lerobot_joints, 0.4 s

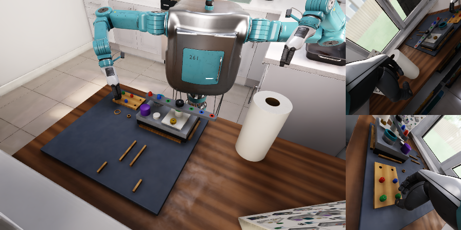R joints 106 111 -109 132 86 -47 -9, 336 -390 53, 0 0 -100, 87 49 0, 24, tips 15 28 124, 24 66 126, 6 67 125. L joints 121 89 -71 135 109 -85 22, 330 298 280, -1 0 -100, -87 50 1, 12, tips 17 -27 106, 18 -66 108, 7 -43 74. Torso joints 307. Base. Camera 1066 -28 650, -72 -9 -68, -14 99 2
{"right_j1.pos": 105.7, "right_j2.pos": 110.7, "right_j3.pos": -109.4, "right_j4.pos": 131.9, "right_j5.pos": 85.7, "right_j6.pos": -47.0, "right_j7.pos": -9.4, "right_grip.pos": 25, "right_thumb_x.pos": 14.8, "right_thumb_y.pos": 27.6, "right_thumb_z.pos": 124.3, "right_index_x.pos": 23.9, "right_index_y.pos": 66.2, "right_index_z.pos": 125.6, "right_middle_x.pos": 6.5, "right_middle_y.pos": 66.5, "right_middle_z.pos": 125.2, "left_j1.pos": 121.5, "left_j2.pos": 89.0, "left_j3.pos": -71.2, "left_j4.pos": 134.6, "left_j5.pos": 109.1, "left_j6.pos": -84.8, "left_j7.pos": 21.5, "left_grip.pos": 13, "left_thumb_x.pos": 17.4, "left_thumb_y.pos": -27.3, "left_thumb_z.pos": 106.3, "left_index_x.pos": 17.5, "left_index_y.pos": -66.1, "left_index_z.pos": 108.1, "left_middle_x.pos": 6.6, "left_middle_y.pos": -43.4, "left_middle_z.pos": 74.1, "t1.pos": 307.0, "forward.pos": 0.0, "left.pos": 0.0, "turn_left.pos": 0.0}

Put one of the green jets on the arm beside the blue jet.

{"right_j1.pos": 105.3, "right_j2.pos": 110.2, "right_j3.pos": -111.3, "right_j4.pos": 131.4, "right_j5.pos": 84.3, "right_j6.pos": -45.1, "right_j7.pos": -9.3, "right_grip.pos": 25, "right_thumb_x.pos": 14.7, "right_thumb_y.pos": 27.7, "right_thumb_z.pos": 124.3, "right_index_x.pos": 23.9, "right_index_y.pos": 66.1, "right_index_z.pos": 125.6, "right_middle_x.pos": 6.5, "right_middle_y.pos": 66.6, "right_middle_z.pos": 125.2, "left_j1.pos": 121.5, "left_j2.pos": 88.9, "left_j3.pos": -71.2, "left_j4.pos": 134.5, "left_j5.pos": 109.1, "left_j6.pos": -84.8, "left_j7.pos": 21.6, "left_grip.pos": 13, "left_thumb_x.pos": 17.4, "left_thumb_y.pos": -27.0, "left_thumb_z.pos": 106.8, "left_index_x.pos": 18.1, "left_index_y.pos": -66.1, "left_index_z.pos": 108.1, "left_middle_x.pos": 6.6, "left_middle_y.pos": -43.6, "left_middle_z.pos": 73.6, "t1.pos": 307.0, "forward.pos": 0.0, "left.pos": 0.0, "turn_left.pos": 0.0}
